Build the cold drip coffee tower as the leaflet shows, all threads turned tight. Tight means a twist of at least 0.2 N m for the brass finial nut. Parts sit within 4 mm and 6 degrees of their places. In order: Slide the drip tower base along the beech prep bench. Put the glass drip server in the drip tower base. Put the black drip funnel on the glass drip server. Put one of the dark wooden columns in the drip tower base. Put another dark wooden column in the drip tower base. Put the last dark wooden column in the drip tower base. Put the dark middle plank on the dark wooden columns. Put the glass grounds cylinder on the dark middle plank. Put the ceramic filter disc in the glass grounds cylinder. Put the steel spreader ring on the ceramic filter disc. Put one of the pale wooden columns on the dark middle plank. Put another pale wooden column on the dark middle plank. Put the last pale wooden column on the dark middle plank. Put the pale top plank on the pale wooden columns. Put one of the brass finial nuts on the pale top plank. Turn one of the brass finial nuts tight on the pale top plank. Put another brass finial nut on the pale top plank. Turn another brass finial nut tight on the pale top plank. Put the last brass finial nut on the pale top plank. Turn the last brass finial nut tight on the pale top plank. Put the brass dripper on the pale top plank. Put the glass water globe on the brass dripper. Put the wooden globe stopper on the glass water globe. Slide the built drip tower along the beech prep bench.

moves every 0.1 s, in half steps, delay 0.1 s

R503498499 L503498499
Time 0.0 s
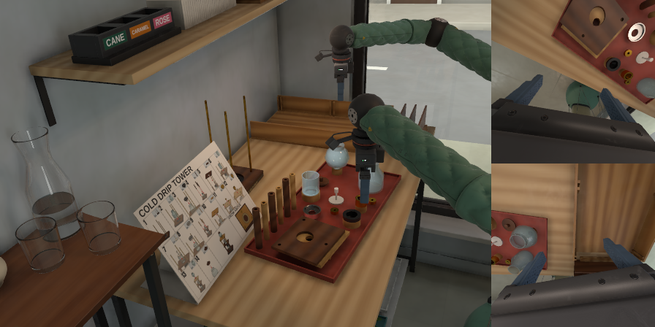C529 R576670679500600500519500598110e685634741 L563671513500600500519500598110e624635403

L503496499
L503492499
Re489496495 L502488501e491492507
Re488492497 L502484501e491486507
L503480499e490484509
Re488490497 L503478499e491482507
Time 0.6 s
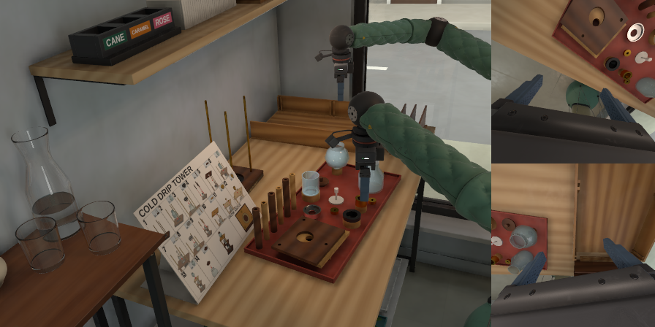C529 R576670679500600500519500598110e685632741 L563668513500600500519500598110e624632403

Re490486498 L503472499e492476508
R502498501e490482498 L503468499e492472508
Re490482498 L503464499e491470507
Re487480499 L502462501e490466509
Re487476499 L502458501e490462509
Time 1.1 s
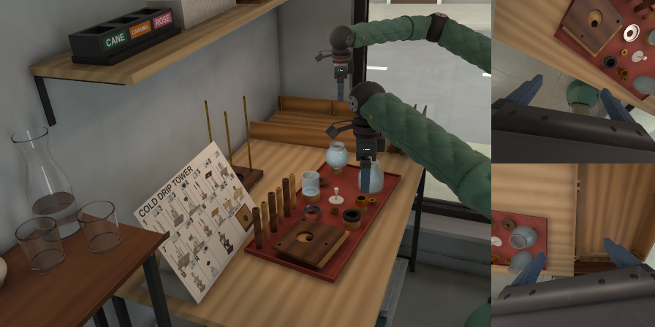C529 R576670679500600500519500598110e685629742 L563662512500600500519500598110e624627403

Re488476497 L503458499e491462507
Re488476497 L503456499e492460508
Re488478497 L503452499e490462509
Re486476497 L503450499e490460509
Re486476497 L503452499e490460509
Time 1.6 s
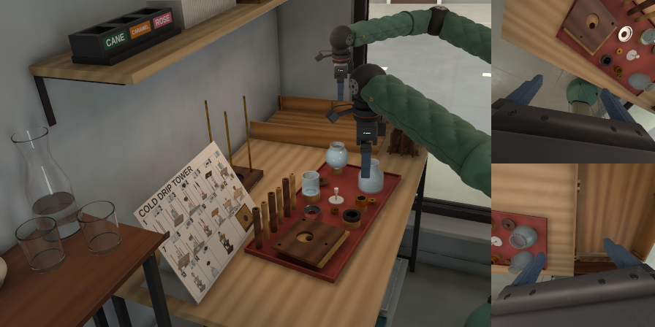C529 R576670679500600500519500598110e686620743 L563650512500600500519500598110e624614403

Re486476497 L503450499e490458509
Re486474497 L502448501e490456509
Re486474497 L502454501e490458509
Re486474497 L503456499e490460509
Re486474497 L503454499e491460507
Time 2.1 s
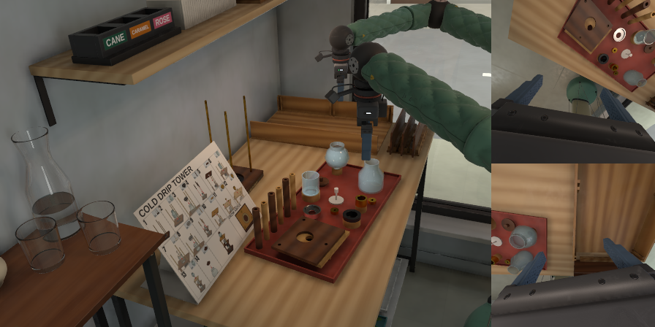C529 R576670679500600500519500598110e686613743 L563638513500600500519500598110e624602403

Re484474496 L503454499e490458509
L503498499e490502509
R499496502
hold
hold
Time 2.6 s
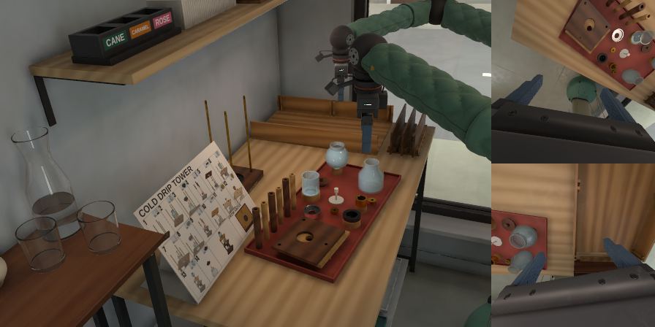C529 R576670679500600500519500598110e685612743 L563635512500600500519500598110e624600403

hold
R502496496 L501496498499502502500
R493496484 L491492485501510507500
R484498470 L478488469505520515500
R477496456 L465486453509530525500
R476496453 L459488448511538531500
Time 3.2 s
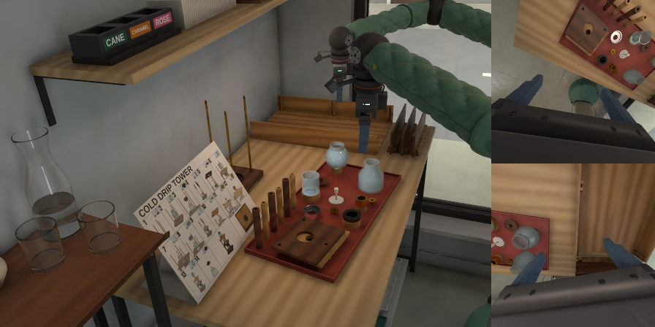C529 R574670676500600500519500598110e682611742 L561634510495600501526500597110e626601401

R474496453 L458486450514542534500
R475496455 L459488457519544534500
R475496455e446494469 L462488465521544533500
R476498458e448492468 L464488466522546531500e548534461
R479498461 L466486467525546528500e546532467
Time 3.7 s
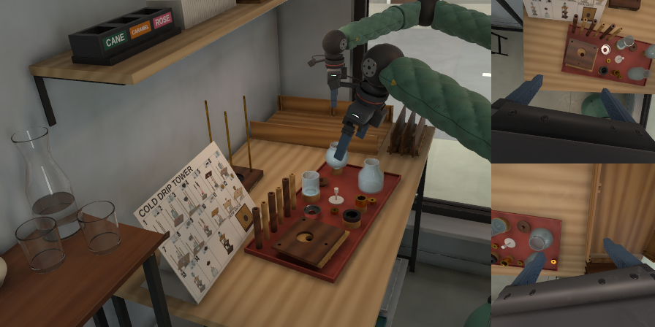C529 R566670663500600500519500598110e669609735 L548631497470592525563500578110e643612386

R483498467 L466488467528546527500e545532469
R490498483 L471486466531544524500
L472484467532544522500
L475482466534544518500
L477482462534544516500
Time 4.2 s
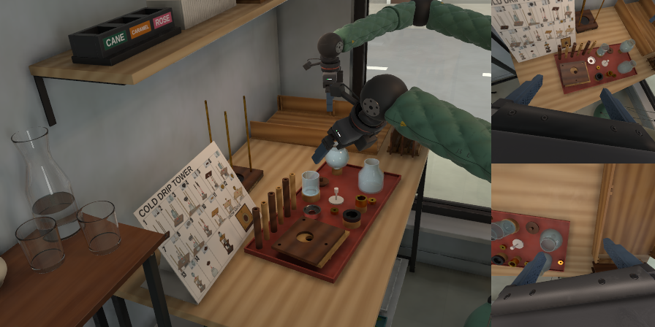C529 R563670658500600500519500598110e665609733 L540628488470574560589500546110e654620379

L476480458534544512500
L475482455533540509500
L478484463526532506500
L484488472517522505500
R504496502 L494492489509510504500
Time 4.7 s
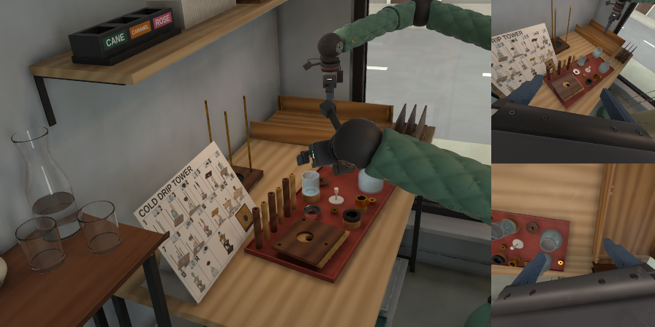C529 R562670658500600500519500598110e665609733 L533625478488553584599499515110e653624379

L501494498
L506494502500500500500
hold
hold
hold
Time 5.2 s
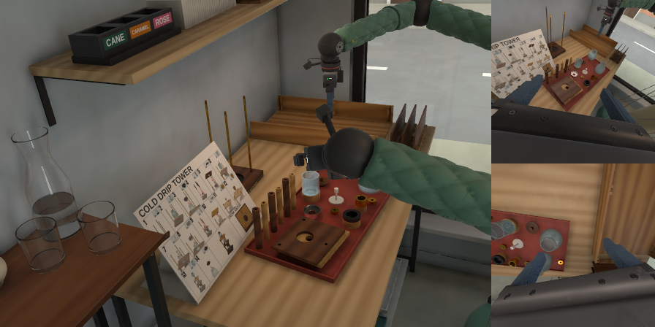C529 R563670658500600500519500598110e665609733 L532624476491550586599500510110e652624380

L503496503
R504496502
L505494504
hold
hold
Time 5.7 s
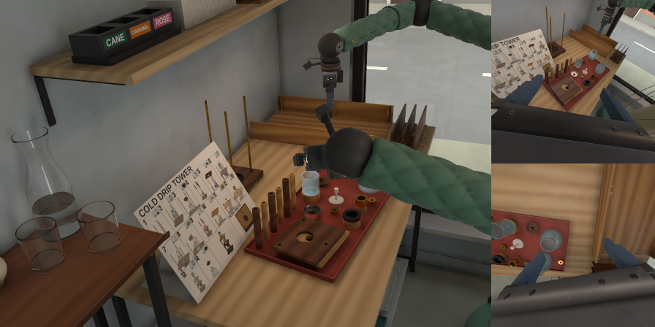C529 R563670658500600500519500598110e666609733 L532624476491550586599500510110e652624380

hold
R482508497501498503460
R459518490501498507460
R433530483501494513460
R415536480503492519460
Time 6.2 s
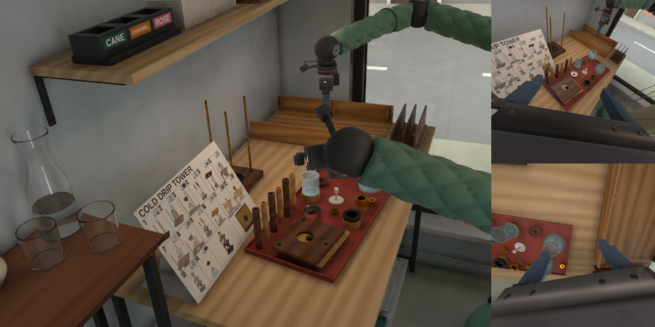C529 R557673656497600501518500598082e662610731 L532624476491550586599500510110e652624380

R403540478505490526469e438524457
R400540476503488529500e440522456
R397538477503486534500
R399538478503486536500
R400536476501486535500
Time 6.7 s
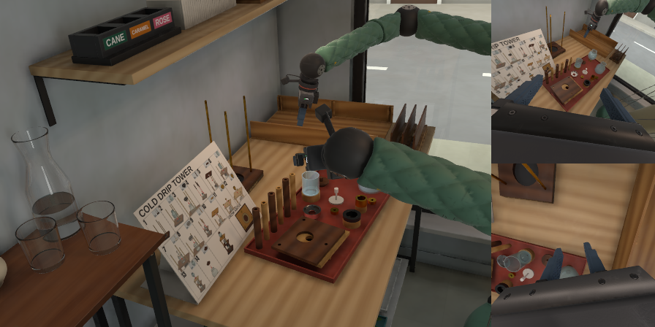C529 R531684650474597502507500600041e650615722 L532624476491550586599500510110e652624380

R400538476501486535500
R398538475501486535500
R398538473499488534500
R404536476499490530500e448544448
R414532478498490525500
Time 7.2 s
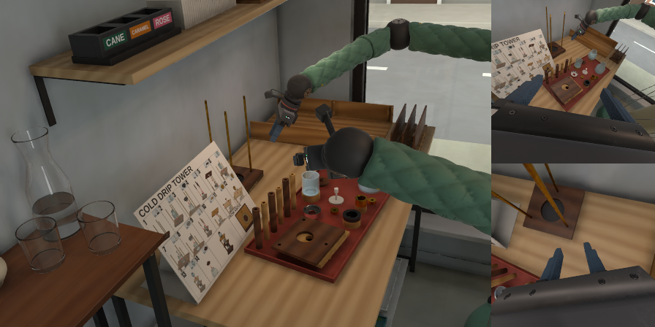C529 R501696642446584497495500600041e637627711 L532624476491550586599500510110e652624380

R436524482499492519500
R456516491499496513500
R480504496
R496498500
hold
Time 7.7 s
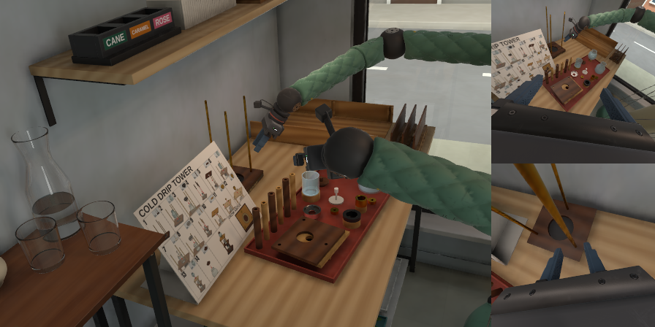C529 R491700639439579495491500600041e633631706 L532624476491550586599500510110e652624380

hold
hold
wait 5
R504496502
R504494502
hold
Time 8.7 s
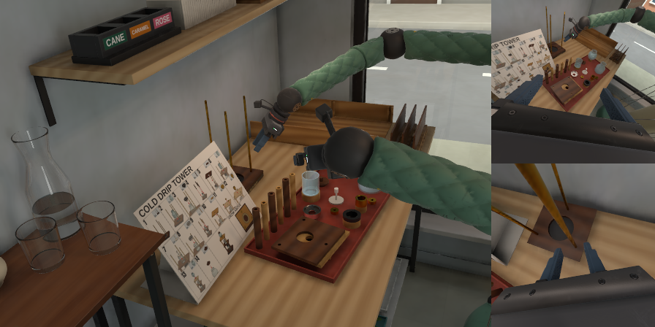C529 R491700639439579495491500600041e633631706 L532624476491550586599500510110e652624380

R504496502
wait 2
R496508500
R485520500499500502500
R477530499
R477532499
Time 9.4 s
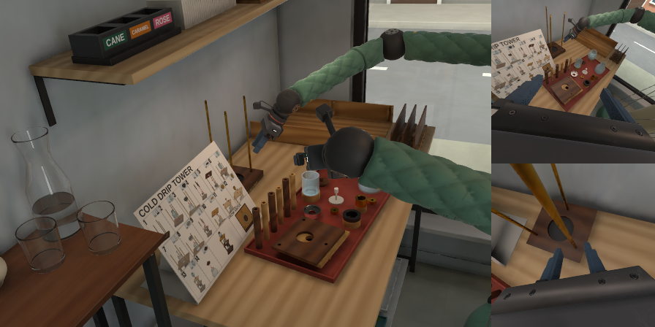C529 R489702639439579495491500600041e632632704 L532624476491550586599500510110e652624380

R481528499
R487520499
R496506500
hold
hold
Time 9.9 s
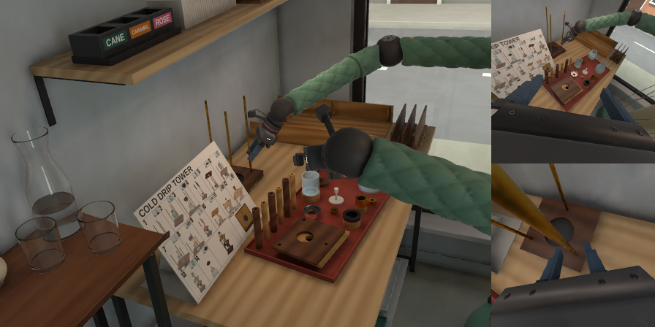C529 R484709639438579495491500600041e629636700 L532624476491550586599500510110e652624380

R501498503500500500460
R501498503
hold
hold
hold
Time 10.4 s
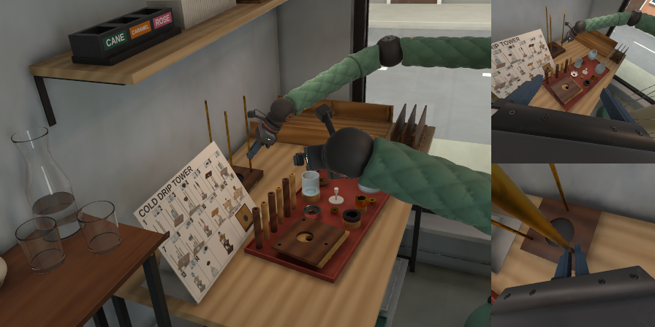C529 R484709639438579494491500600008e628636700 L532624476491550586599500510110e652624380

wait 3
R506496502
R511496505
R515496506
R519496506
R525496508
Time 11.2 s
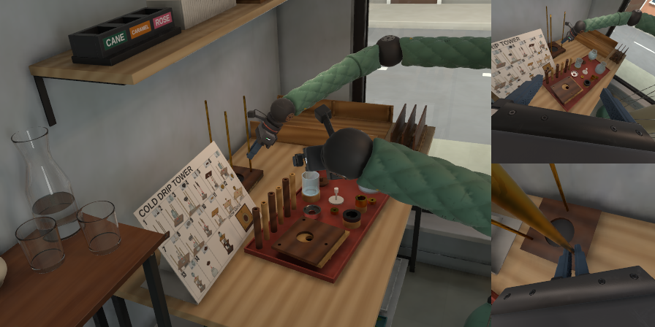C529 R484709639438578494491500600008e629636700 L532625476491550586599500510110e652624380

R506496502
hold
hold
hold
L499500502
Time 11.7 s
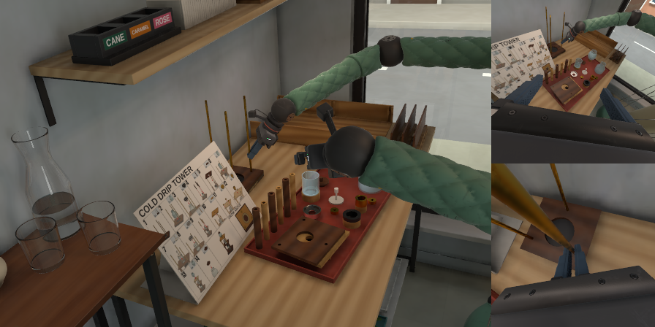C529 R485709639438578494491500600008e629637700 L532624476491550586599500510110e652624380

hold
R502498501500500500500
hold
hold
hold
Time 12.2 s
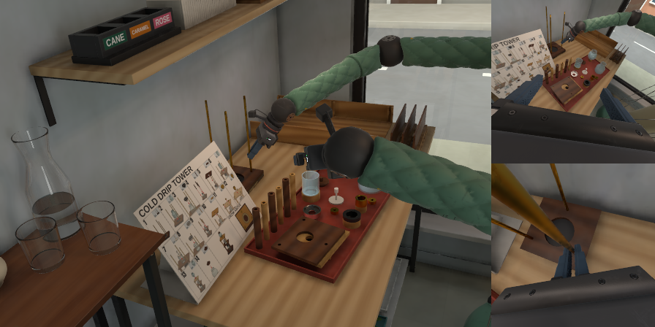C529 R485709639438578494491500600008e629637700 L532624476491550586599500510110e652624380

hold
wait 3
R502498501500500500516
hold
hold
hold
